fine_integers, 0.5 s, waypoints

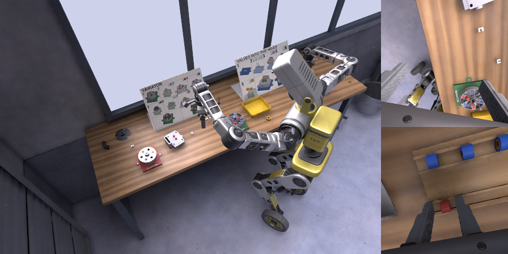R 231 -612 32, -1 0 -100, -50 -87 0, 33. L 471 308 285, 0 0 -100, 61 -80 0, 110. Base. Camera -127 1060 1371, 44 -47 -77, -80 -59 -9
23102,-61247,3212,30321,-8127,-82,3288,47132,30768,28544,-29765,-10030,23,11000,0,0,0

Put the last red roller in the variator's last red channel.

23102,-61247,2812,30315,-8138,-80,0,47172,30867,28565,-29764,-10031,24,11000,3,-7,1
